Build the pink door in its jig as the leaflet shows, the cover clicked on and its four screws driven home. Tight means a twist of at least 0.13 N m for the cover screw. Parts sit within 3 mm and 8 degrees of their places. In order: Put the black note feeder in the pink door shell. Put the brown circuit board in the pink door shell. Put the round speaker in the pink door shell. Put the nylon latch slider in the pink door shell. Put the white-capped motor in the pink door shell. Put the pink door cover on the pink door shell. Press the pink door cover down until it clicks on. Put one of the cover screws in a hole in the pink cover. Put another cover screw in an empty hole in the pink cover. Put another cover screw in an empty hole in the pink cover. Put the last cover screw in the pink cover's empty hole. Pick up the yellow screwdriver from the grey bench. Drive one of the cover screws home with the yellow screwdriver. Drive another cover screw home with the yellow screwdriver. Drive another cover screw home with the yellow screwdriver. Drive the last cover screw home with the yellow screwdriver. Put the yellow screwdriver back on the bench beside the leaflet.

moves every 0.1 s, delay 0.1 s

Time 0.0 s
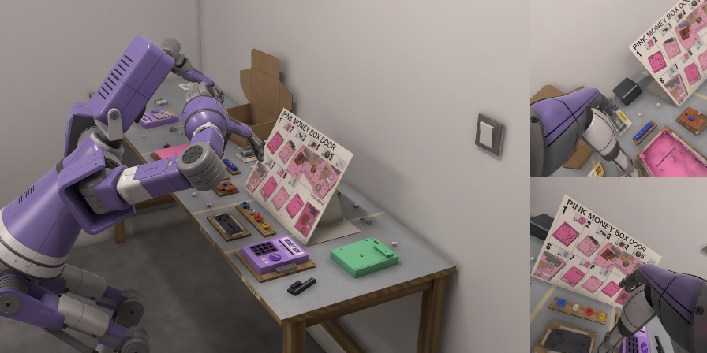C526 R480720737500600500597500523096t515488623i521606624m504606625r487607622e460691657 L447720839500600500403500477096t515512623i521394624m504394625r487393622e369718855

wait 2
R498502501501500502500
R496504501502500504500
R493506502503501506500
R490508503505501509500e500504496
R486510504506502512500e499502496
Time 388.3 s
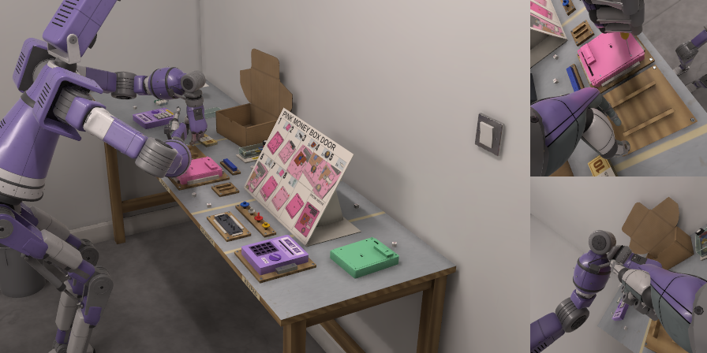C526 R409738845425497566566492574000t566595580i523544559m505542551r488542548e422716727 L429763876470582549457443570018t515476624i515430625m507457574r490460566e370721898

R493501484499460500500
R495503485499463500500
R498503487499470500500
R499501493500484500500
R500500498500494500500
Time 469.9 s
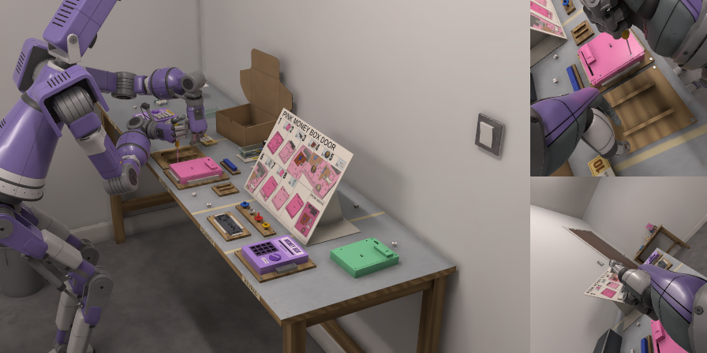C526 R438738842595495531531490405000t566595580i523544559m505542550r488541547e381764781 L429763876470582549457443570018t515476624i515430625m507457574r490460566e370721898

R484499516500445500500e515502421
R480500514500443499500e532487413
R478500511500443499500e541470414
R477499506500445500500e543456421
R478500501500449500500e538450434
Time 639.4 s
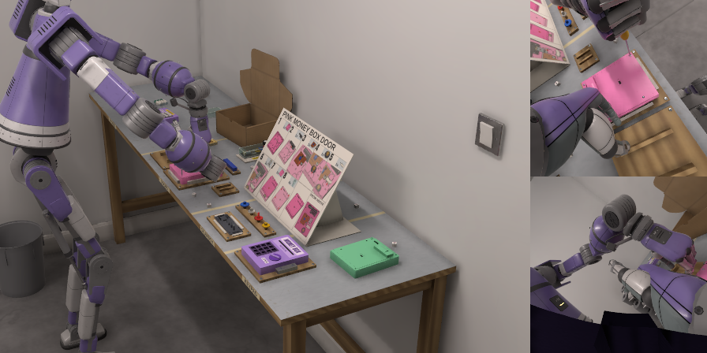C526 R413739810401494513513490599000t566594580i523544559m505542550r488541547e409698758 L435763851470582549457443570018t515476624i515430625m507457574r490460566e380690881

R498505498500501500500
R498504501500507500500
R499504505499514501500
R500503508499521502500
R501503510499527502500
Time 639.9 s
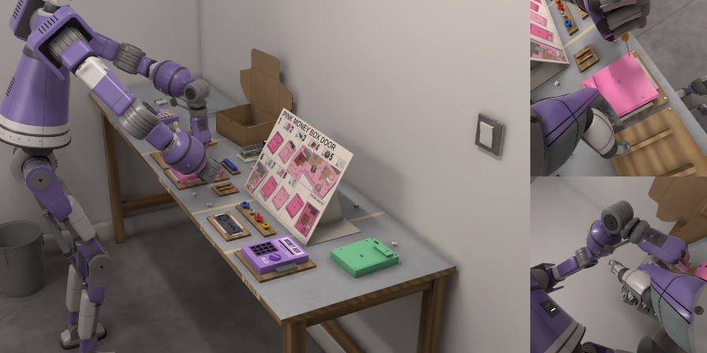C526 R413740812403495526526489596000t567594580i523544559m505542550r488541547e407698755 L435764851470582549457443570018t515476624i515430625m507457574r490460566e380690881

R502504511500532502500
R504504513500535503500
R507503513500538503500
R509503512500539503500
R511504511501540503500
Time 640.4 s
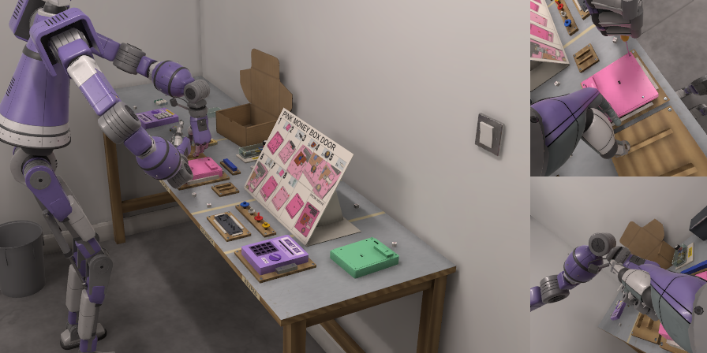C526 R416740821434495575575488565000t567594580i523544559m505542550r488541547e396694738 L435764851470582549457443570018t515476624i515430625m507457574r490460566e380690881

R512504510501539503500
R514504508501539502500
R515504506501539502500
R516504503501540502500e458529504
R516504501502539502500
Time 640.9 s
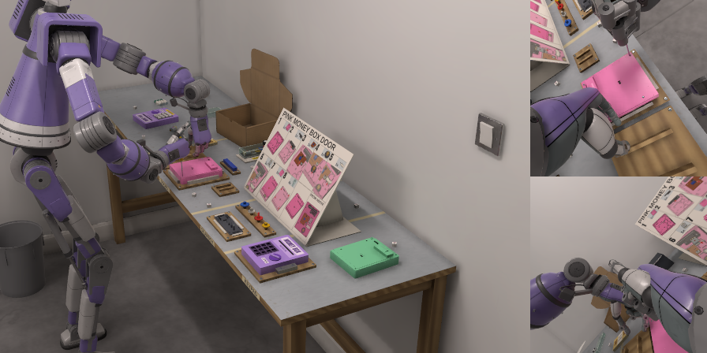C526 R428740826506494600599487494000t567594580i523544559m505542550r488541547e375701732 L435764851470582549457443570018t515476624i515430625m507457574r490460566e380690881

R516504499502540502500
R517504497502542502500
R516504494502542501500
R515504492502541501500e460538557
R514504490502541501500e471532563
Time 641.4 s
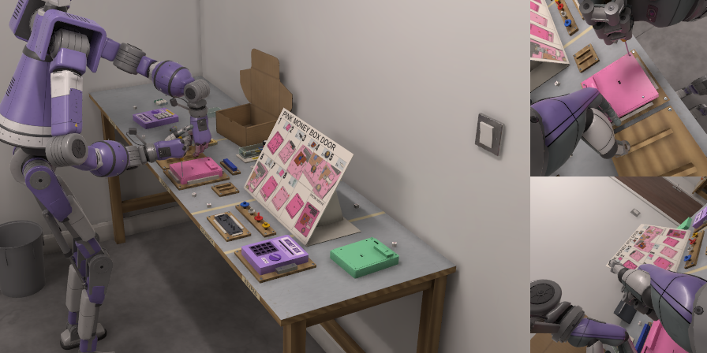C526 R438740824565494576575488435000t567594580i523544559m505542550r488541547e354718745 L435763851470582549457443570018t515476624i515430625m507457574r490460566e380690881

R512504489502540500500e481527565
R509504490502533500500e493519554
R506503491502525500500e505512537
R503499493502514500500e507505517
R500495497502504499500e501500502
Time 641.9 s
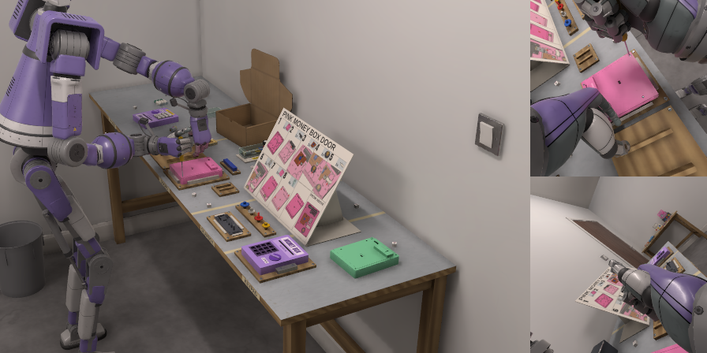C526 R444740817595495530529488405000t567594580i523544559m505542550r488541547e347730771 L435764851470582549457443570018t515476624i515430625m507457574r490460566e380690881

R496492503502488499500e496494480
R493494509501471499500
R487498512500456499500
R482499514500445499500
R478500512500441500500
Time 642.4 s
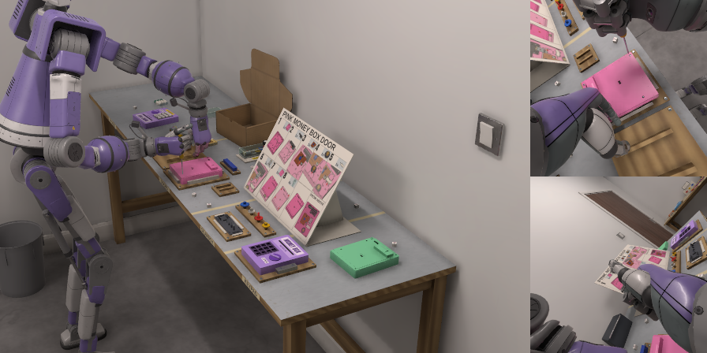C526 R438737823564493576575489435000t567594580i523544559m505542550r488541547e354719746 L435763851470582549457443570018t515476624i515430625m507457574r490460566e380690881

R476500508500440501500e573437443
R476501502500441501500
R477501495499441500500
R479500489499440499500
R479501484499439500500
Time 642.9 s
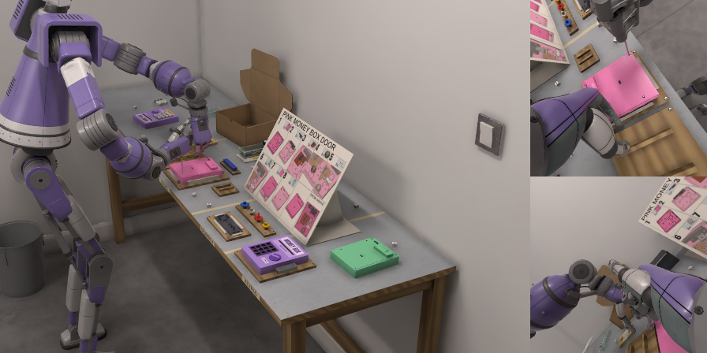C526 R422737825464492593593488535000t566594580i523544559m505542550r488541547e388693732 L435763851470582549457443570018t515476624i515430625m507457574r490460566e380690881

R482502481498440500500
R486502479498442500500
R492501481498450500500
R496500484498461500500e530508544
R499501489499473500500e522505535
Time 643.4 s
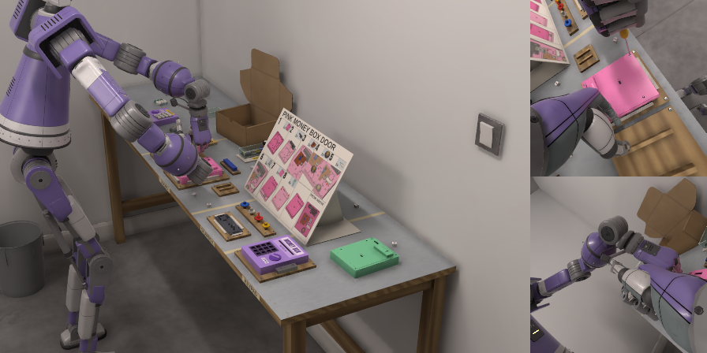C526 R413738812405493529530490595000t566594580i523544559m505542550r488541547e406697751 L435764851470582549457443570018t515476624i515430625m507457574r490460566e380690881

R500502493500482500500e514505527
R499504497500490500500
hold
R500500500
hold
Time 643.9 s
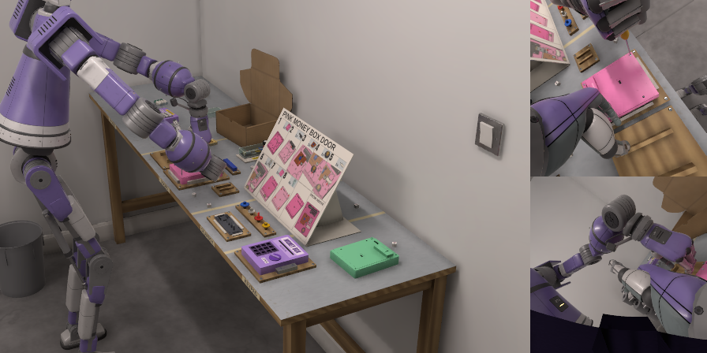C526 R413739810401493513513490599000t566594580i523544559m505542550r488541547e409698758 L435763851470582549457443570018t515476624i515430625m507457574r490460566e380690881

hold
R500501500
R500503500
R498505499
R497506498
R498505501500506499500
R499504504499513500500
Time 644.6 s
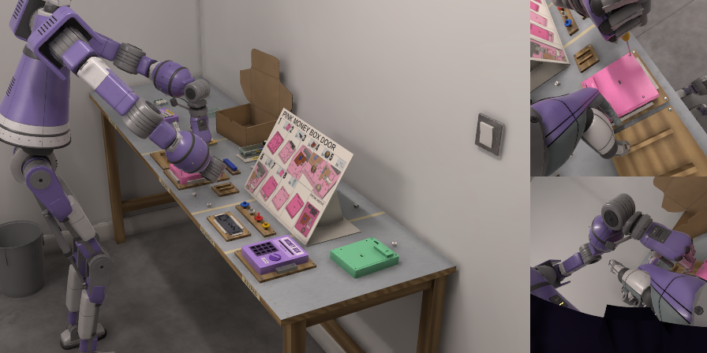C526 R413740810401494513513489599000t567594580i523544559m505542550r488541547e409699759 L435763851470582549457443570018t515476624i515430625m507457574r490460566e380690881

R500504507500521502500
R501504510500526502500
R502504512499531502500
R504504513500536503500
R507503513501537503500
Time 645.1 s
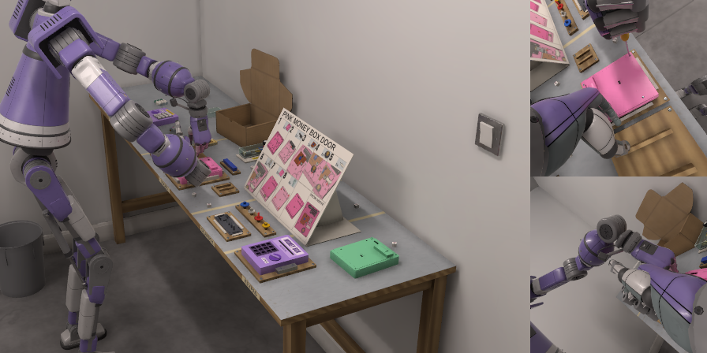C526 R414740817416496554554488583000t567594580i523544559m505542550r488541547e399695741 L435764851470582549457443570018t515476624i515430625m507457574r490460566e380690881

R509504513501539503500
R510504512501538503500
R511504510500535503500
R510504508500530503500
R508504505501522503500
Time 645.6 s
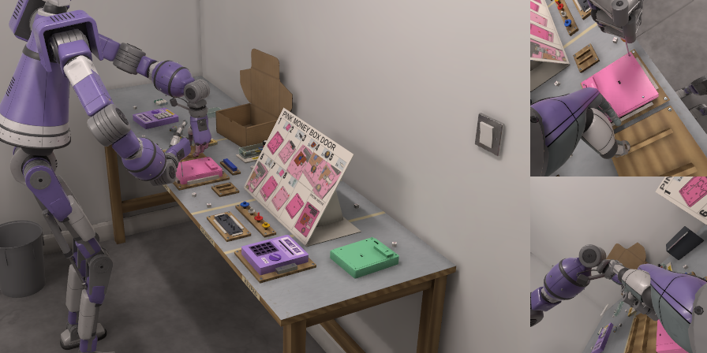C526 R420740824461496592591487539000t567594580i523544559m505542550r488541547e388694733 L435764851470582549457443570018t515476624i515430625m507457574r490460566e380690881

R505504502502514503500
hold
hold
R502504501501508502500
R506504502502517502500
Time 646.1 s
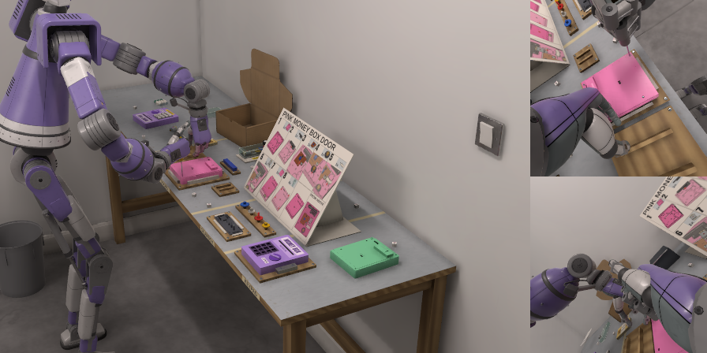C526 R424740826482496598598488517000t567594580i523544559m505542550r488541547e382697731 L435763851470582549457443570018t515476624i515430625m507457574r490460566e380690881

R510504502502525501500
R512504502502530501500e464528510
R513504500502533502500e458533517
R514504498502534501500e456536525
R514504496502534501500
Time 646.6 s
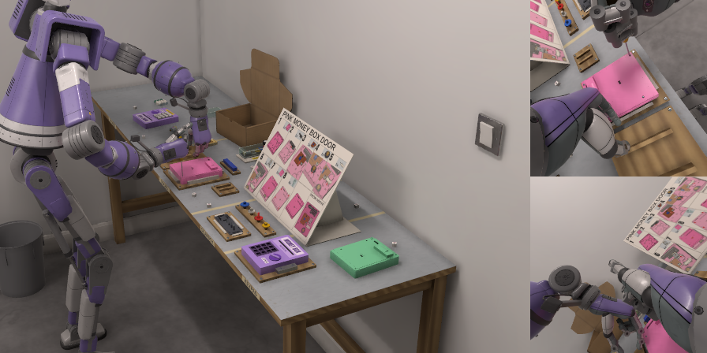C526 R432740827531495595594488469000t567594580i523544559m505542550r488541547e363710737 L435763851470582549457443570018t515476624i515430625m507457574r490460566e380690881

R513504495502533501500
R512504493502533501500
R512504492503534500500
R511504490503535500500
R510504490502533500500
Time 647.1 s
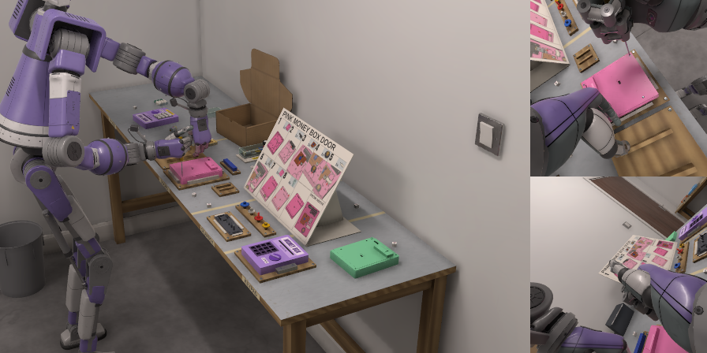C526 R440740822575495566565488425000t567594580i523544559m505542550r488541547e348723754 L435763851470582549457443570018t515476624i515430625m507457574r490460566e380690881

R507504490502528500500e498515546
R505504492502523499500e510510531
R502504495502513499500e511505516
hold
hold
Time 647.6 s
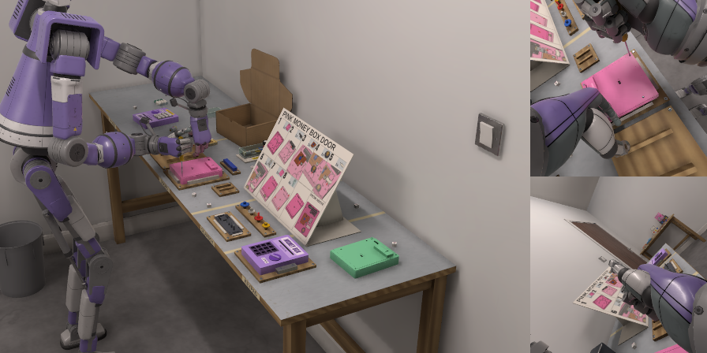C526 R444740817596495529528488405000t567594580i523544559m505542550r488541547e347730773 L435764851470582549457443570018t515476624i515430625m507457574r490460566e380690881

hold
R500499499
R499494499501499498500
R497492503501487498500
R493494509501471499500
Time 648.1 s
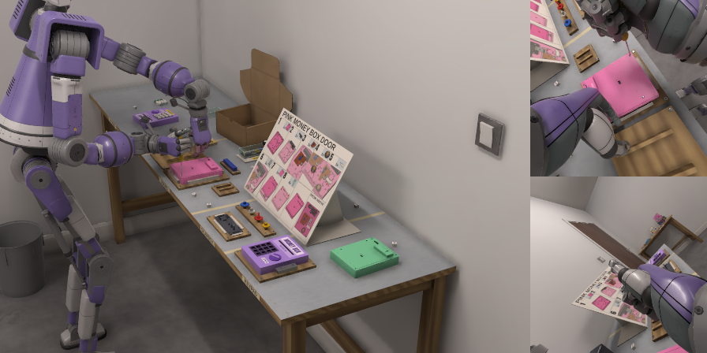C526 R444739817595494530530489405000t567594580i523544559m505542550r488541547e347729769 L435764851470582549457443570018t515476624i515430625m507457574r490460566e380690881

R487497512501455499500
R482499514501446499500e539455418
R478500512500441500500e559442425
R476501508499439500500e572436443
R476501501499440500500e573440467
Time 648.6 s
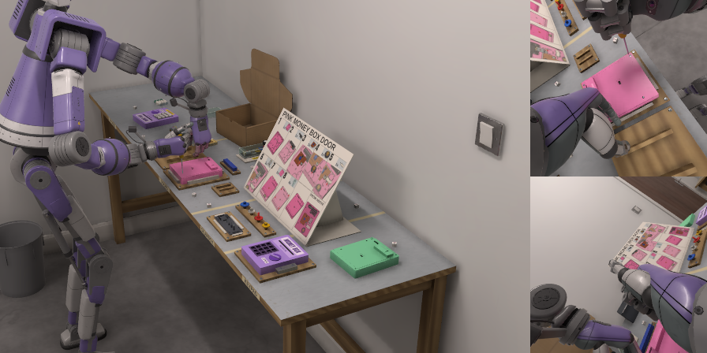C526 R435737825547492588587489452000t567594580i523544559m505542550r488541547e361712738 L435763851470582549457443570018t515476624i515430625m507457574r490460566e380690881

R477501495499442500500e565453489
R479501490499443500500
R480501486499442500500
R482501482498440500500
R486502480498441500500
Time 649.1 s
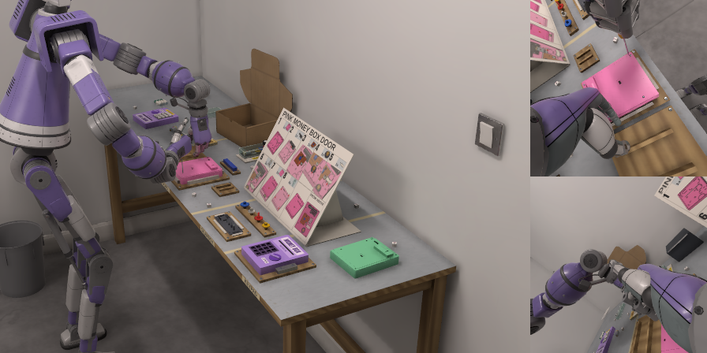C526 R418737821439493579579488560000t567594580i523544559m505542550r488541547e396693737 L435763851470582549457443570018t515476624i515430625m507457574r490460566e380690881

R491501481498449500500
R495500484499459500500
R498501489499472500500
R500503493500482500500
R500503496500489500500
